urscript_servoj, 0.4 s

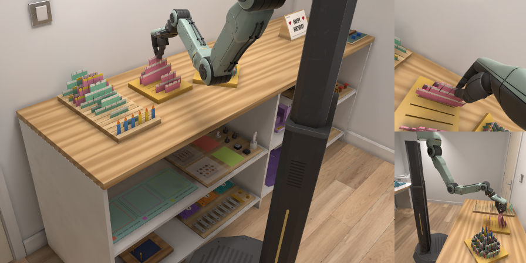R joints 44 28 82 7 -65 -11, 617 -459 156, 10 -8 -99, 82 -55 13, 0, tips 20 48 148, 23 64 150, 8 54 76, -14 52 67. Torso joints 737. Base. Camera -168 1098 914, 29 -78 -56, -93 -37 4
servoj([0.7691, 0.4865, 1.4245, 0.1270, -1.1420, -0.1839])
rq_move(255)
set_thumb([0.020, 0.048, 0.148])
set_index([0.023, 0.064, 0.150])
set_middle([0.008, 0.054, 0.076])
set_ring([-0.014, 0.052, 0.067])
set_torso([0.737])
set_base([0.000, 0.000, 0.0000])

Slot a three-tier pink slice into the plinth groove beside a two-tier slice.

servoj([0.7750, 0.4815, 1.4088, 0.1471, -1.1250, -0.1869])
set_thumb([0.023, 0.062, 0.143])
set_index([0.025, 0.050, 0.145])
set_middle([0.008, 0.054, 0.077])
set_base([0.000, 0.000, 0.0001])
